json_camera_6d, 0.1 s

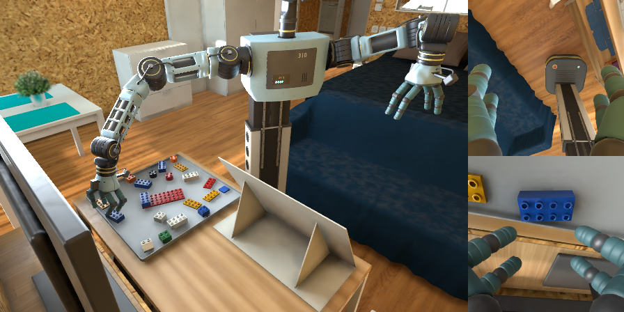R -436 183 1011, -13 94 31, 85 26 -46, 54, tips 19 -35 118, 19 35 118, -19 35 118, -19 -35 117. L 519 -133 854, 2 85 52, -97 14 -19, 112, tips 19 66 131, 19 -66 131, -19 -66 131, -19 66 131. Base. Camera 733, -2 -85 -52
{"right": {"position": [-0.436, 0.183, 1.011], "rotation": [0.517, -0.202, 0.832, 0.847, 0.263, -0.462], "gripper": 0.054, "thumb": [0.019, -0.035, 0.118], "index": [0.019, 0.035, 0.118], "middle": [-0.019, 0.035, 0.118], "ring": [-0.019, -0.035, 0.117]}, "left": {"position": [0.519, -0.133, 0.854], "rotation": [0.235, 0.504, -0.831, -0.972, 0.138, -0.191], "gripper": 0.112, "thumb": [0.019, 0.066, 0.131], "index": [0.019, -0.066, 0.131], "middle": [-0.019, -0.066, 0.131], "ring": [-0.019, 0.066, 0.131]}, "base": [0.000, 0.000, 0.000]}

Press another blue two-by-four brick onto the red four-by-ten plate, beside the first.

{"right": {"position": [-0.435, 0.205, 1.025], "rotation": [0.515, -0.193, 0.835, 0.847, 0.266, -0.461], "gripper": 0.054, "thumb": [0.019, -0.035, 0.118], "index": [0.019, 0.035, 0.118], "middle": [-0.019, 0.035, 0.118], "ring": [-0.019, -0.035, 0.117]}, "left": {"position": [0.519, -0.132, 0.853], "rotation": [0.235, 0.503, -0.832, -0.972, 0.137, -0.191], "gripper": 0.112, "thumb": [0.019, 0.066, 0.131], "index": [0.019, -0.066, 0.131], "middle": [-0.019, -0.066, 0.131], "ring": [-0.019, 0.066, 0.131]}, "base": [0.000, 0.000, 0.000]}
